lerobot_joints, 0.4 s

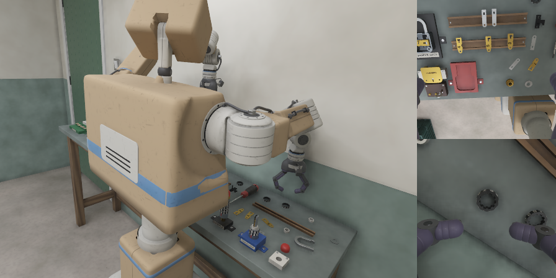R joints 95 0 -124 43 -69 27 11, 509 -183 65, 0 0 -100, -60 80 0, 42, tips 0 -30 131, 0 29 130. L joints 136 17 -115 87 -84 43 -117, 400 205 326, 0 0 -100, 0 -100 0, 126, tips 0 75 146, 0 -74 147. Torso joints 550. Base. Camera -387 -553 569, 69 65 -32, 70 -71 7
{"right_j1.pos": 94.7, "right_j2.pos": 0.1, "right_j3.pos": -123.6, "right_j4.pos": 43.3, "right_j5.pos": -68.6, "right_j6.pos": 26.6, "right_j7.pos": 10.5, "right_grip.pos": 33, "right_thumb_x.pos": 0.0, "right_thumb_y.pos": -29.7, "right_thumb_z.pos": 130.5, "right_index_x.pos": 0.0, "right_index_y.pos": 28.9, "right_index_z.pos": 130.3, "left_j1.pos": 136.4, "left_j2.pos": 17.2, "left_j3.pos": -114.9, "left_j4.pos": 87.5, "left_j5.pos": -84.3, "left_j6.pos": 43.3, "left_j7.pos": -117.4, "left_grip.pos": 100, "left_thumb_x.pos": 0.0, "left_thumb_y.pos": 74.6, "left_thumb_z.pos": 146.0, "left_index_x.pos": 0.0, "left_index_y.pos": -74.0, "left_index_z.pos": 146.6, "t1.pos": 549.6, "forward.pos": 0.0, "left.pos": 0.0, "turn_left.pos": 0.0}

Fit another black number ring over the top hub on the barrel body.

{"right_j1.pos": 91.9, "right_j2.pos": -0.2, "right_j3.pos": -124.0, "right_j4.pos": 42.0, "right_j5.pos": -66.4, "right_j6.pos": 25.2, "right_j7.pos": 10.6, "right_grip.pos": 34, "right_thumb_x.pos": 0.0, "right_thumb_y.pos": -29.7, "right_thumb_z.pos": 130.5, "right_index_x.pos": 0.0, "right_index_y.pos": 29.4, "right_index_z.pos": 130.5, "left_j1.pos": 136.4, "left_j2.pos": 17.3, "left_j3.pos": -114.9, "left_j4.pos": 87.5, "left_j5.pos": -84.4, "left_j6.pos": 43.4, "left_j7.pos": -117.4, "left_grip.pos": 100, "left_thumb_x.pos": 0.0, "left_thumb_y.pos": 74.6, "left_thumb_z.pos": 146.0, "left_index_x.pos": 0.0, "left_index_y.pos": -74.0, "left_index_z.pos": 146.6, "t1.pos": 549.7, "forward.pos": 0.3, "left.pos": 0.0, "turn_left.pos": 0.0}
